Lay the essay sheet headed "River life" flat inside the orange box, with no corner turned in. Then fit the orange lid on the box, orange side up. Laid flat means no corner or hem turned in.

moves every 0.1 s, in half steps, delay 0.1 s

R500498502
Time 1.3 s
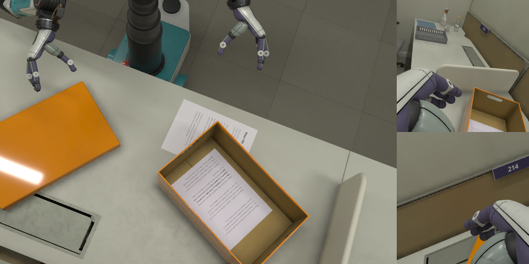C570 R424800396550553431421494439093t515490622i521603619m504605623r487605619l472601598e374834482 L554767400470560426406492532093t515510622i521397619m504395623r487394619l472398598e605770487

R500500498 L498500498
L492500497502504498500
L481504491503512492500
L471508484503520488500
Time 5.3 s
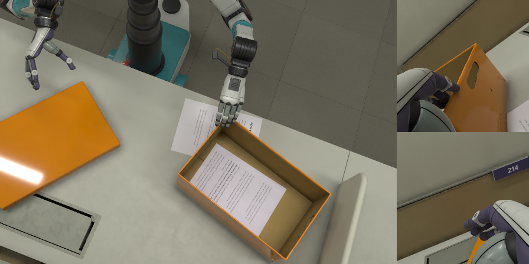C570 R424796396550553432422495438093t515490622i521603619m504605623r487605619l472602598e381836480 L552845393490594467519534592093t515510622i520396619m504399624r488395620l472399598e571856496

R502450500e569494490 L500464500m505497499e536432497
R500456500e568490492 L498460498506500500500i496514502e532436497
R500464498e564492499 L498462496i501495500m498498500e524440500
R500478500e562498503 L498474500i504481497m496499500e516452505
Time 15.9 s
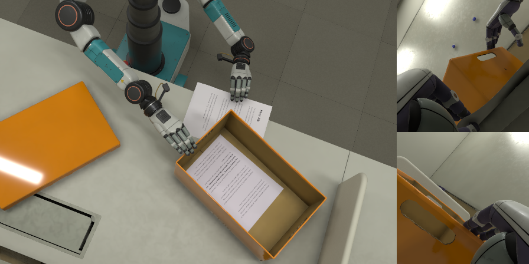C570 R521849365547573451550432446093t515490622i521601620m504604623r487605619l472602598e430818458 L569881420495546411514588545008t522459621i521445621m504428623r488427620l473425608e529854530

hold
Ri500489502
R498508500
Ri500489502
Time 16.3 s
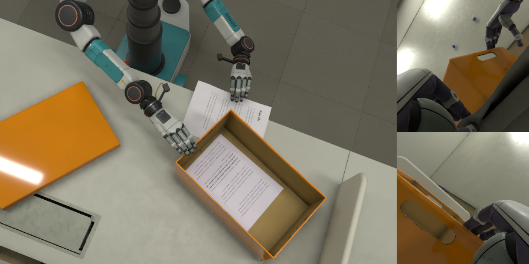C570 R521849365546573451550432446093t515490622i521601619m504605623r487605619l472602598e430818458 L569881420495546411514588545008t522459621i521445621m504428623r488427620l473425608e529854530

hold
hold
Ri500489503
Ri500488503
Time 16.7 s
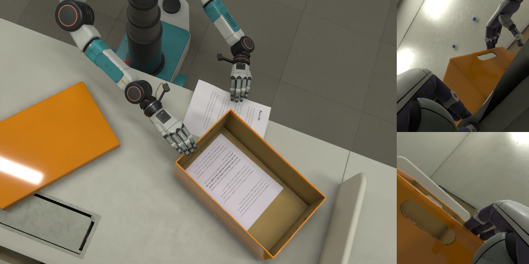C570 R521849365546574451550432446093t515490622i521600620m504605622r487605619l472602598e430818458 L569881420495546411514588545008t522459621i521445621m504428623r488427620l473425608e529854530

Ri500489502
Ri500489502
hold
hold
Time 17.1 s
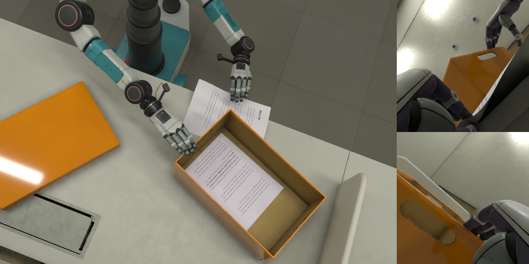C570 R521849365546574451550432446093t515490622i521600620m504605622r487605619l472602598e430818458 L569881420495546411514588545008t522459621i521445621m504428623r488427620l473425608e529854530

hold
hold
hold
hold
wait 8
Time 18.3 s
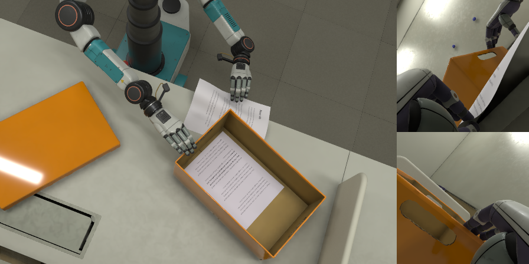C570 R521849365546574451550432446093t515490622i521600620m504605622r487605619l472602598e430818458 L569881420495546411514588545008t522459621i521445621m504428623r488427620l473425608e529854530

hold
hold
hold
hold
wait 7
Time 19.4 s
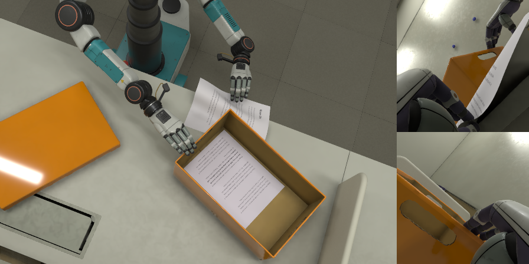C570 R521849365546574451550432446093t515490622i521600620m504605622r487605619l472602598e430818458 L569881420495546411514588545008t522459621i521445621m504428623r488427620l473425608e529854530

Ri501490502
hold
hold
hold
Ri500490502
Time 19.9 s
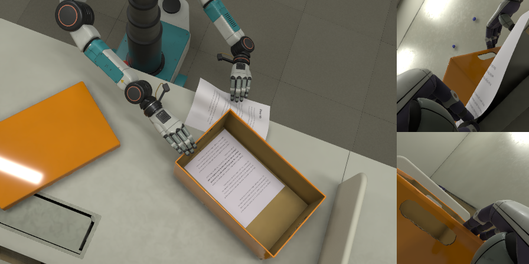C570 R521849365546574451550432446093t515490622i522599620m504605622r487605619l472602598e430818458 L569881420495546411514588545008t522459621i521445621m504428623r488427620l473425608e529854530

hold
hold
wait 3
Ri499490502
hold
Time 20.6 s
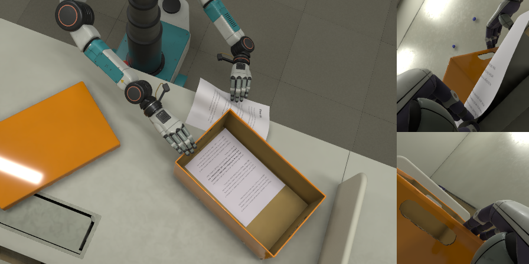C570 R521849365546574451550432446093t515490622i521599620m504605622r487605619l472602598e430818458 L569881420495546411514588545008t522459621i521445621m504428623r488427620l473425608e529854530

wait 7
Ri501490502
hold
hold
hold
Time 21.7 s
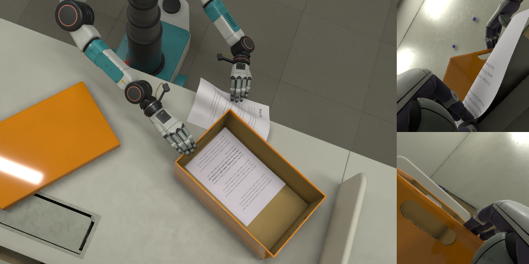C570 R521849365546574451550432446093t515490622i521599620m504605622r487605619l472602598e430818458 L569881420495546411514588545008t522459621i521445621m504428623r488427620l473425608e529854530

hold
hold
hold
Ri500490502
